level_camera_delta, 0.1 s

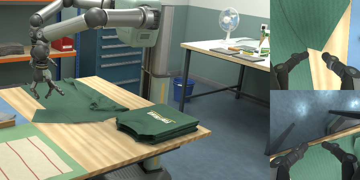R -565 647 2212, 11 99 5, 89 -12 43, 27, tips 0 -23 145, 23 102 129, 0 22 147, -23 103 129. L -428 647 1720, 1 100 0, -89 1 -45, 26, tips 0 23 144, 23 -101 131, 0 -20 146, -23 -103 129. Base. Camera 733, 2 32 95, 100 -8 0

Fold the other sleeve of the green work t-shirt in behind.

R489502475498496503501t500500500i500500500m500500500r500500500 L502502475501495501501t500500501i500497497m500498501r500500499
